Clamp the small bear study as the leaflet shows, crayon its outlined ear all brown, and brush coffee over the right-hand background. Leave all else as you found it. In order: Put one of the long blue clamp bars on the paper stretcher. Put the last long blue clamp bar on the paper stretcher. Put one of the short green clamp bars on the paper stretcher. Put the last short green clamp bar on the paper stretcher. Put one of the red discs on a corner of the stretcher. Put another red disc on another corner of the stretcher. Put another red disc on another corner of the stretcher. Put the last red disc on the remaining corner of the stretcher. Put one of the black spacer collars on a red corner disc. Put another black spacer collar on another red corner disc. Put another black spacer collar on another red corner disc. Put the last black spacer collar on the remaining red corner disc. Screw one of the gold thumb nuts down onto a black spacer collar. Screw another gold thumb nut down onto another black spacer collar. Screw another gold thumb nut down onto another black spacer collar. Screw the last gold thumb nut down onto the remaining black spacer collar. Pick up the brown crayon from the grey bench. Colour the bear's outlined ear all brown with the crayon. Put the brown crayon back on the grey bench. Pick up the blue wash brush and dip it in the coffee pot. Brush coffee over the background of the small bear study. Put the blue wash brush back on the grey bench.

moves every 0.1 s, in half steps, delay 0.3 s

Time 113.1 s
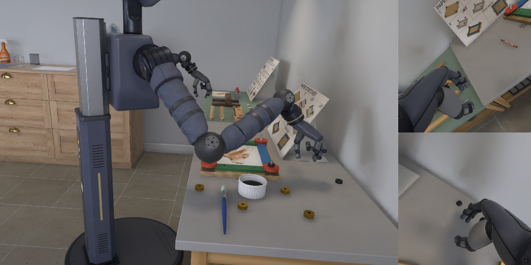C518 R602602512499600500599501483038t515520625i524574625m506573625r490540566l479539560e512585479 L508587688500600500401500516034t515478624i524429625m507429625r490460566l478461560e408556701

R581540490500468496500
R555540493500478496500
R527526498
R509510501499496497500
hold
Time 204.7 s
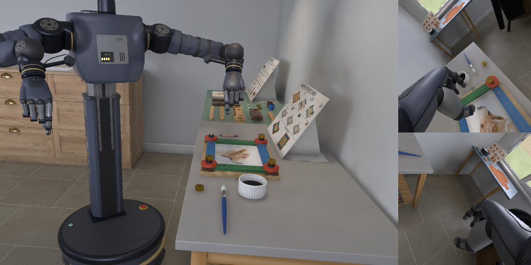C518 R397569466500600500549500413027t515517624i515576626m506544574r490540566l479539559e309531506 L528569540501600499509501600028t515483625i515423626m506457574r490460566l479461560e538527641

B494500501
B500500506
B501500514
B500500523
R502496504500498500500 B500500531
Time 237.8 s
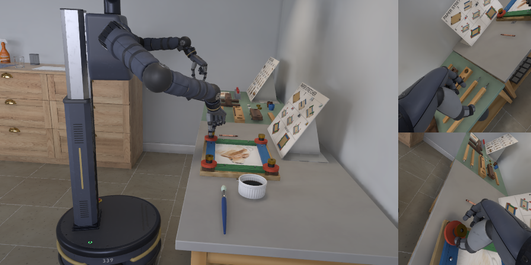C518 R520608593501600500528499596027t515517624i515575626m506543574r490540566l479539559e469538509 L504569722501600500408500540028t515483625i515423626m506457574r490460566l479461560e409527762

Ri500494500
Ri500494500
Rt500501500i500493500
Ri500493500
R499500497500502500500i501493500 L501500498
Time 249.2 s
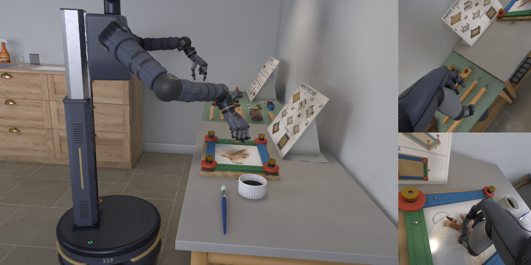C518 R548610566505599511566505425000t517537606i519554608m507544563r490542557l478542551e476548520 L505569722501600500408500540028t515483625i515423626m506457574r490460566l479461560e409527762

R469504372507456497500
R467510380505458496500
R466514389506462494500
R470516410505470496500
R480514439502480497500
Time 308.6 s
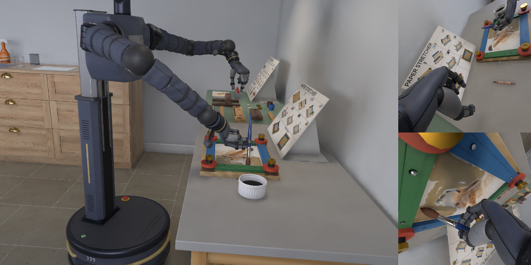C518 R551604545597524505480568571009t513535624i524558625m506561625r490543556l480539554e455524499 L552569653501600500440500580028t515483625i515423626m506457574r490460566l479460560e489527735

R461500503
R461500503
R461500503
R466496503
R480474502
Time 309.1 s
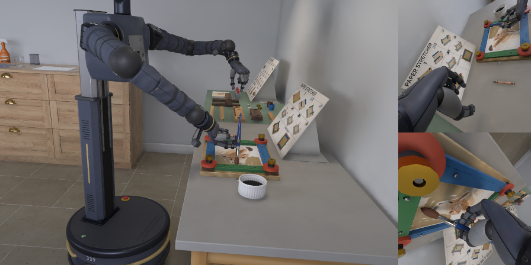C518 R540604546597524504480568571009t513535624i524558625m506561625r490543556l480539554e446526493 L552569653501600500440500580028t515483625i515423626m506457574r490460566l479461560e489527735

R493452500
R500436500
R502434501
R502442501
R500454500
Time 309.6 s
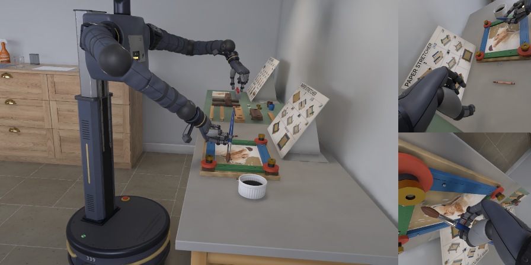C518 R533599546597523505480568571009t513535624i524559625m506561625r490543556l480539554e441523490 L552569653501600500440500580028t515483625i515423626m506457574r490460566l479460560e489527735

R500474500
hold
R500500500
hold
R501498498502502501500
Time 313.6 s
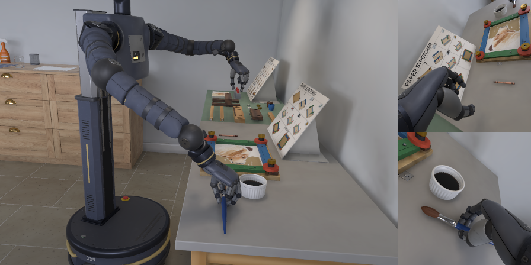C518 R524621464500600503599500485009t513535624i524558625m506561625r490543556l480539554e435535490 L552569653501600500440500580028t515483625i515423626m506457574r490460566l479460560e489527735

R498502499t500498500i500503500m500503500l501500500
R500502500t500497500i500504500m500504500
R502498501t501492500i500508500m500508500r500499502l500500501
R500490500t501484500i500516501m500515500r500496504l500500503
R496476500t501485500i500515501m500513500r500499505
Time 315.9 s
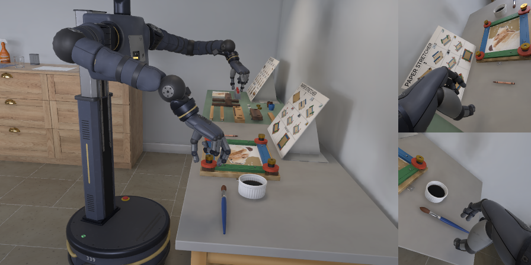C518 R510587461500600500599500485049t515514624i524579626m506579625r490540566l478539560e413515481 L552569653501600500440500580028t515483625i515423626m506457574r490460566l479460560e489527735

hold
hold
hold
hold
hold
hold
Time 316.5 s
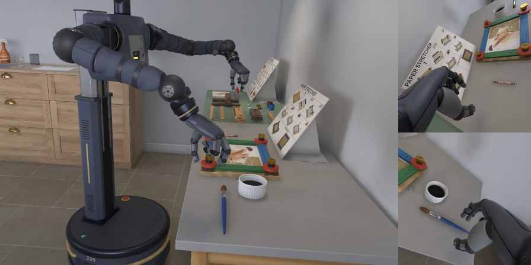C518 R510587461500600500599500485049t515514624i524579626m506579625r490540566l478539560e413515481 L552569653501600500440500580028t515483625i515423626m506457574r490460566l479460560e489527735

hold
hold
hold
hold
hold
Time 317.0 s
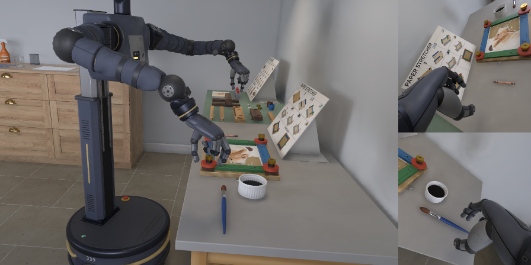C518 R510587461500600500599500485049t515514624i524579626m506579625r490540566l478539560e413515481 L552569653501600500440500580028t515483625i515423626m506457574r490460566l479461560e489527735

done
